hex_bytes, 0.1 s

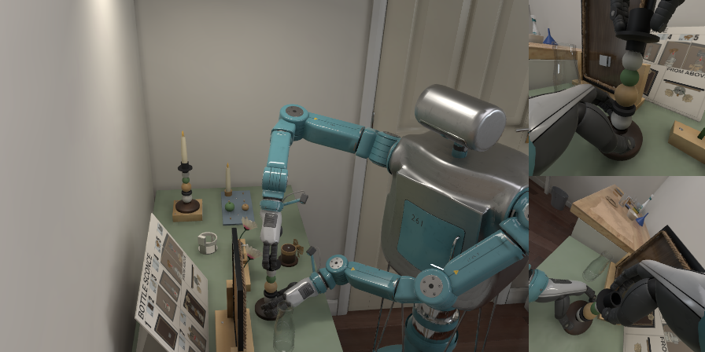R 36 880 1122, 0 100 1, -20 1 -98, 36, tips 15 21 124, 24 72 126, 6 72 125. L 37 1038 1122, -73 62 28, 45 13 89, 54, tips 16 -12 124, 21 -81 125, 4 -81 125. Base. Camera 1068, 1 48 88, 100 -2 0

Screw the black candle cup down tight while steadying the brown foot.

8007FB7FA80F7F962A9FA800800800800800800800800800800800800800800800754800800800800800800800800800800800800
